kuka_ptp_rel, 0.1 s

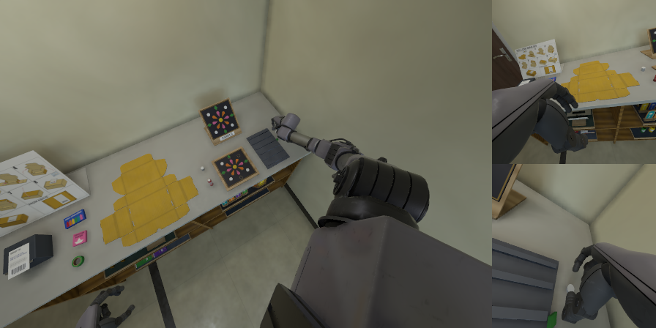R joints -9 44 63 19 -32 50, 344 -702 814, 0 0 -100, 66 -75 0, 23, tips 15 20 108, 23 72 109, 5 44 74, -11 40 66, -27 38 60. L joints -4 31 125 46 -75 16, 440 282 1013, -7 -34 -94, -98 18 1, 50, tips 15 -14 124, 23 -79 125, 5 -79 125, -11 -41 66, -27 -38 59. Torso joints 569. Base. Head -60 65. Camera 190 -53 1660, 21 -37 -90, -87 -50 0

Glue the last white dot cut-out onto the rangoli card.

R: PTP_REL {A1 0.53, A2 -0.03, A3 -1.22, A4 0.18, A5 0.41, A6 -0.40}
R: GRIP(22.8)
L: PTP_REL {A1 -0.08, A2 -0.02, A3 0.05, A4 -0.03, A5 0.01, A6 0.01}
